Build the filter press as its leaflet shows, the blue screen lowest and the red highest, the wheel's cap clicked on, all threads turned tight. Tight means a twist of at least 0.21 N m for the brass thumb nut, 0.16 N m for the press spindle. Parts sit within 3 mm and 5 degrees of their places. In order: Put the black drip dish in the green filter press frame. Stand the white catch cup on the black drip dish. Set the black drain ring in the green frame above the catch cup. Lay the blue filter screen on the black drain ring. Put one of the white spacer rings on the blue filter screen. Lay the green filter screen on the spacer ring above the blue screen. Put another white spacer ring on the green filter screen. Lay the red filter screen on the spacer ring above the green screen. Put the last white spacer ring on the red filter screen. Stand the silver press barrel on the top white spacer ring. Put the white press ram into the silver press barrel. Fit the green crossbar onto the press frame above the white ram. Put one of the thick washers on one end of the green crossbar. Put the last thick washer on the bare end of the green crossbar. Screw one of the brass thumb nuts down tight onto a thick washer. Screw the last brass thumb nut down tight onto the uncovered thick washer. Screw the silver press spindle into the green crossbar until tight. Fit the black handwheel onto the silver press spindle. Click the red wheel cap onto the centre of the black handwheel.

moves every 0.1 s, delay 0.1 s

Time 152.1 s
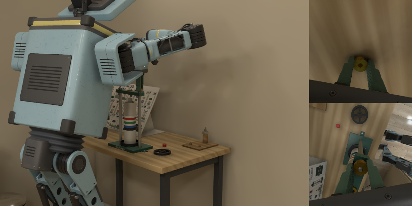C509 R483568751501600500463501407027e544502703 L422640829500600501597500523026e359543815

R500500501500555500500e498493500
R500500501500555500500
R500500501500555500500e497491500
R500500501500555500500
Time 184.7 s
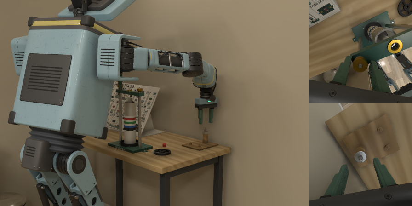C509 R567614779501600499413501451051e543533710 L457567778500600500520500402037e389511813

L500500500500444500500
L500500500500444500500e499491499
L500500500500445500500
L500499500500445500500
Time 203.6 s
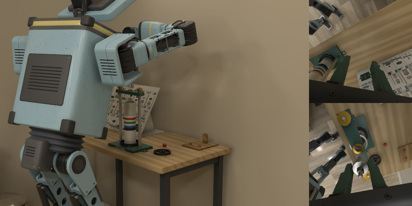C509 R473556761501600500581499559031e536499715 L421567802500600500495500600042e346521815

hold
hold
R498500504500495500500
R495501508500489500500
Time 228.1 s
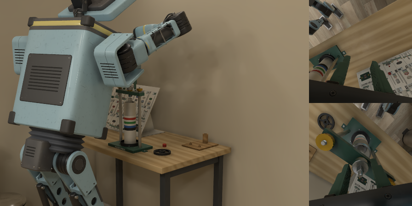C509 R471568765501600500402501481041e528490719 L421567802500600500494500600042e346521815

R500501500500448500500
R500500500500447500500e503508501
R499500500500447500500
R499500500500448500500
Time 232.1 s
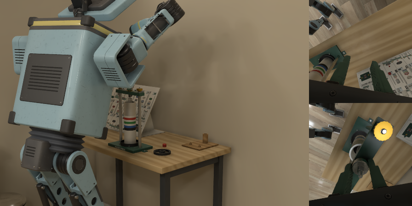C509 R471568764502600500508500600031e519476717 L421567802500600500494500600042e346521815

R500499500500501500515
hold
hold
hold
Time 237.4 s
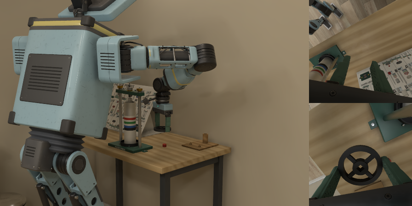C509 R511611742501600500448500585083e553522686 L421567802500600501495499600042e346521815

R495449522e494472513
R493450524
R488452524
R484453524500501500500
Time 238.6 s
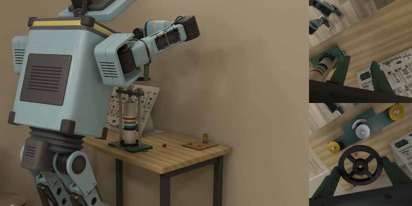C509 R484556768502600500452501588083e536493712 L421567802500600501495499600042e346521815

R493503502
R498502501
hold
hold
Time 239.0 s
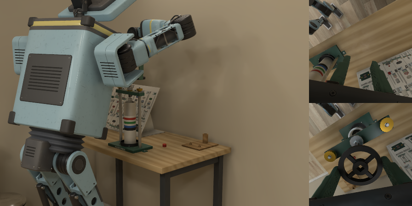C509 R479556769502600500453501588083e533492715 L421567802500600501495499600042e346521815

R492500496
R484501492
R481501491500501500500e493492504
R483501492e495494503
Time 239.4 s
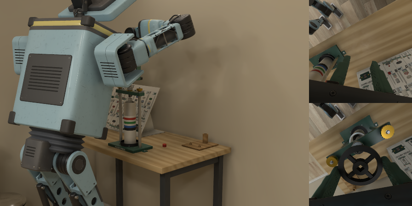C509 R475556767502600500453501588083e532492716 L421567802500600501494499600042e346521815

R488503494e498498502
R494506497
R498505499
R499504499
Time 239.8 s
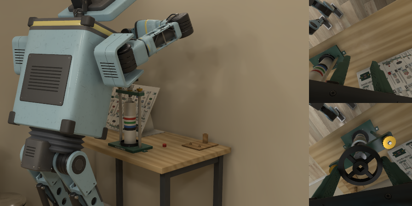C509 R471557765502600500454500589083e530491717 L421567802500600501494499600042e346521815

R499506500
R500508500
R500509500
R500509500
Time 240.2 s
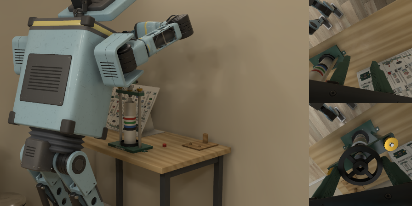C509 R471560765502600500454501589083e530492718 L421567802500600501495499600042e346521815

hold
R500502500
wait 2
R500502500
R500505500
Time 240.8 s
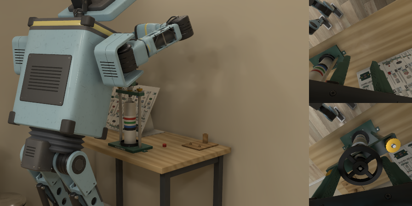C509 R471562765501600500454500589083e531493718 L421567802500600501495499600042e346521815

R500506500
R500504500
hold
R500501500500500500513
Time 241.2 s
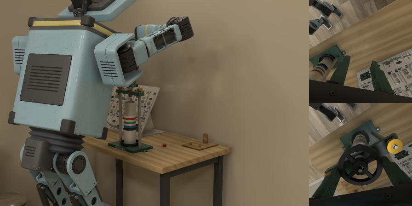C509 R471564765501600500454500589083e531494719 L421567802500600501495499600042e346521815

hold
hold
hold
R500498500
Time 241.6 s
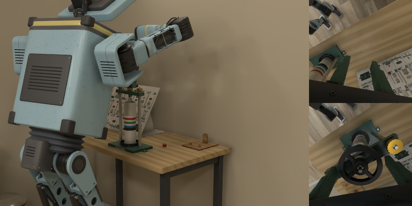C509 R471565765501600500454500589096e531494719 L421567802500600501494499600042e346521815

R501489500
R504481502500499500500
R511485505500498500500
R518497509500497500500
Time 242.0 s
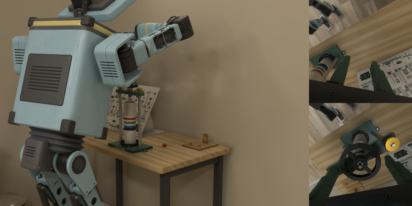C509 R471560765501600500453500588096e531493718 L421567802500600501495499600042e346521815

R528512513500495500500e509510494
R536523516500495500493e510515495
R540529515500496500500
R541533512500498500487
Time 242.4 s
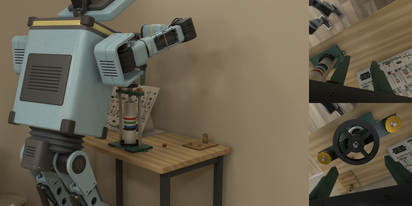C509 R482564771501600500448501585089e535496715 L421567802500600501494499600042e346520815

R540534509501501500500
R538537505501503500487
R535541501500503499500e510520491
R531544498500502499488e508520493
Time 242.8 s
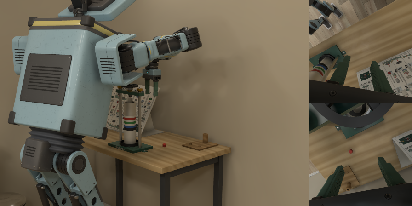C509 R499579775501600500448500585064e540507712 L421567802500600501495499600042e346521815

R525546495500502500500e507523494
R519549492500502500488e506525494
R515550490e505525495
R510552488501501500500e503526496
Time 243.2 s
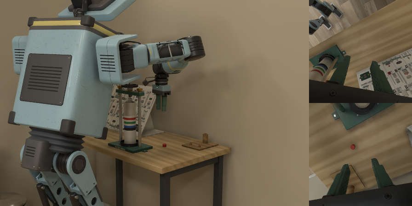C509 R510599774501600500450501587040e543517709 L421567802500600501494499600042e346520815

R506552487e502527497
R503549488e500525499
R500545489
R500534495
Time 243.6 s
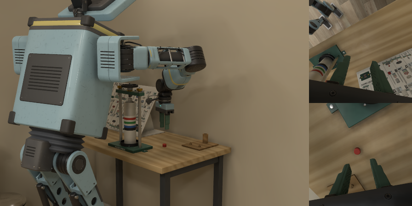C509 R514621768501600500451500587040e544528708 L421567802500600500494499600042e346521815

R500519498
hold
hold
hold
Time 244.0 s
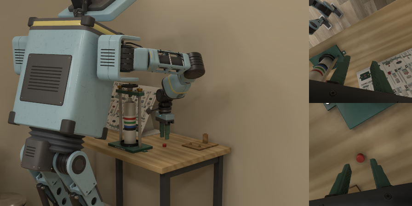C509 R514630767501600500451500587040e544533709 L421567802500600501495499600042e346521815

R500510500
R500519500
R500522500
R500518500
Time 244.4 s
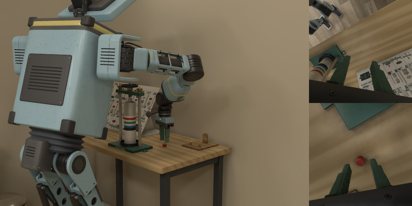C509 R513636767501600500451500587040e543536710 L421567802500600501494499600042e346521815

R500513500
R500509500e496502505
Re497499504
hold
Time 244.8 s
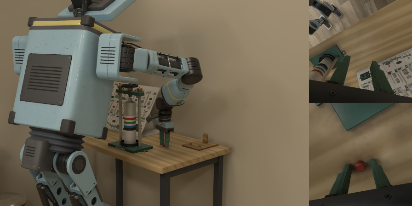C509 R513641767501600500451500587040e541540711 L421567802500600501494499600042e346521815

hold
R500500500500500500460
R500500500
hold
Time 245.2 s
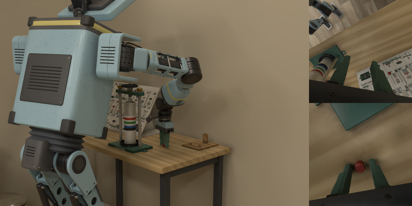C509 R513641767501600500451500587029e541539711 L421567802500600501494499600042e346520815

hold
R500497500
R500484500
R500467501500499500500
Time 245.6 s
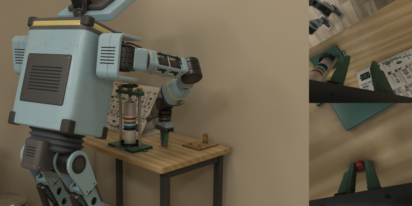C509 R513640767501600500451500587019e541539711 L421567802500600501495499600042e346520815

R499455503500496500500
R498449504499495500500e506470496
R496447504499495500500e505468496
R494447503499495500500e504469495
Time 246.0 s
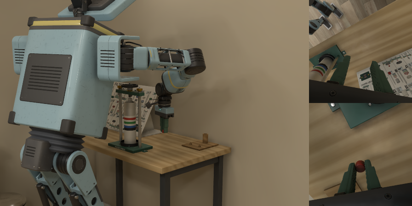C509 R513620768501600500446500584019e544529708 L421567802500600501495499600042e346520815

R491447501500496500500e502471494
R489447499500497500500e501472494
R487448499e499473496
R485450499499499500500e498475498
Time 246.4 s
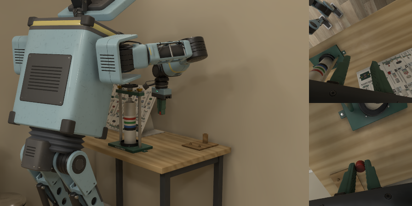C509 R509597768501600501442500581019e545516706 L421567802500600501494499600042e346520815

R481449500e495473500
R478452500e493475503
R474452501e491474505
R471456500499501500500e489477509
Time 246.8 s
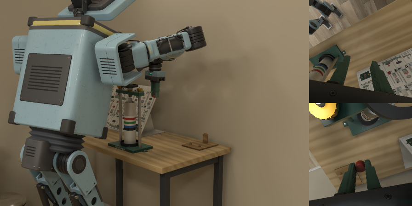C509 R501575768502600501442501581019e544505705 L421567802500600501495499600042e346520815

R466459501500503500500e487476510
R462463501500505500500e483478515
R461470500500506500500e482479515
R463479500500506501500e483484515
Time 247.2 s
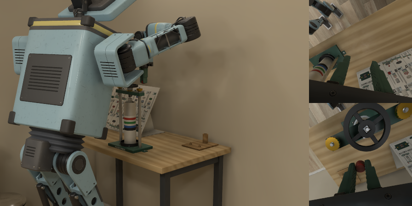C509 R486558768502600501446501584019e538494710 L421567802500600501495499600042e346521815

R472492500500505501500e487490512
R483502500
R492502500500501500500
hold
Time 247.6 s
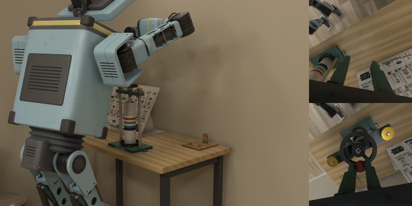C509 R475555767502600501451500587019e531489715 L421567802500600501495499600042e346520815

hold
hold
R496501498
R492502496
R491501495
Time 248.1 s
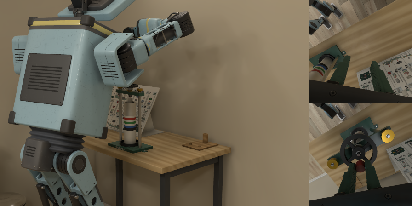C509 R474556767502600500451500587019e531489716 L421567802500600501495499600042e346520815

R492501496
R494502497
R497504499
R499505500
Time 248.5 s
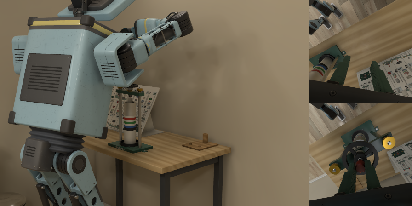C509 R471556765502600501451500587019e530489717 L421567802500600501494499600042e346520815

R500505500
R500505500
R500506500
hold
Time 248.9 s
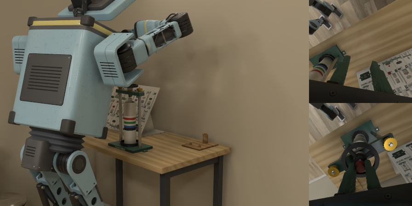C509 R471559765502600500451500587019e530490717 L421567802500600501494499600042e346520815

R500501500
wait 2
R500502500
R500504500
R500506500
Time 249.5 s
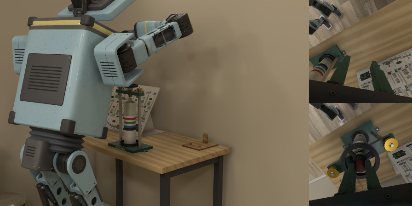C509 R471560765502600501451500587019e530491717 L421567802500600501494499600042e346520815

R500505500
R500505500
R500506500
R500506500
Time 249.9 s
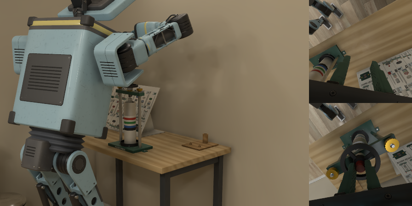C509 R471561765502600501451500587019e530491718 L421567802500600501495499600042e346520815

hold
R500503500
R500501500
R500499500
R500497500
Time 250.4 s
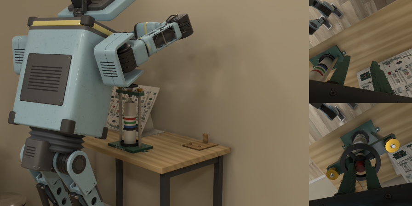C509 R471561765502600500451500587019e530491718 L421567802500600500494500600042e346520815

R500496500
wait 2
R500497500
R500498500500500500517
R500499500
hold
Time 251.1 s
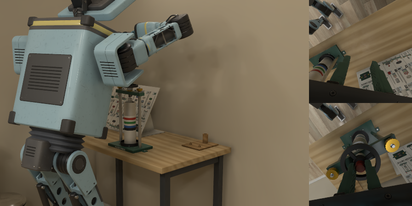C509 R471561765502600501451500587027e530491718 L421567802500600501495499600042e346520815

hold
R500498500
R500486499
R500471498499501502500e499486492
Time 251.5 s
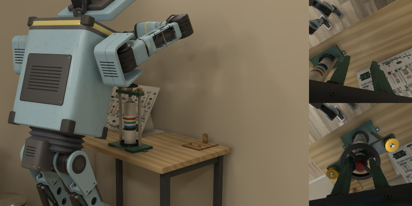C509 R471560765502600500451500587036e530491718 L421567802500600501494499600042e346520815

R499463494498503505500
R498461489496506509500
R498461485495508512500
R498462483494508513500
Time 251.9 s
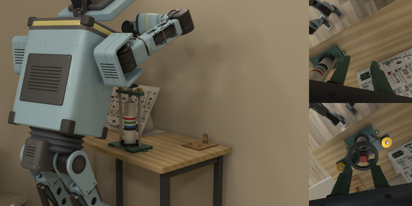C509 R470546762495600497456500590036e532486712 L421567802500600501495499600042e346520815

R498463482495508513500
R498464483495509514500e510498479
R498469486496508512500e508497481
R498476489497506510500
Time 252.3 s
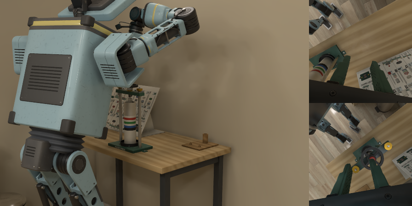C509 R470530755475596491468500595036e537485703 L421567802500600501495499600042e346521815

R499486494
hold
hold
hold
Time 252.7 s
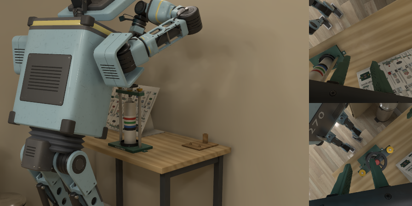C509 R470523752466593490473500596036e539485700 L421567802500600500494500600042e346520815

hold
hold
R500500500
hold
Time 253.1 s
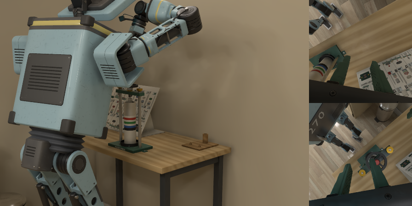C509 R469523752466593490473500596036e539485700 L421567802500600501495499600042e346520815

hold
hold
hold
hold
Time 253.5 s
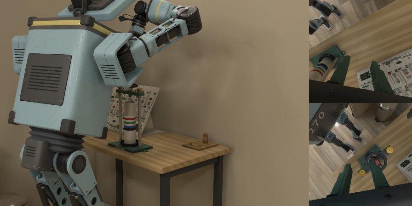C509 R469523752466593490473500596036e539485700 L421567802500600501495499600042e346520815

done
